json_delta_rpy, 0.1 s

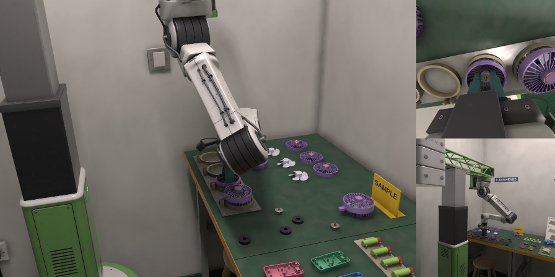R 452 53 31, 0 0 -100, -1 -100 0, 23. Base. Camera 129 -1095 672, 20 90 -38, 97 -24 -4

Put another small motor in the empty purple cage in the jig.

{"arm": {"position": {"x": 0.0, "y": 0.1, "z": -1.9}, "grip": 0.19}}
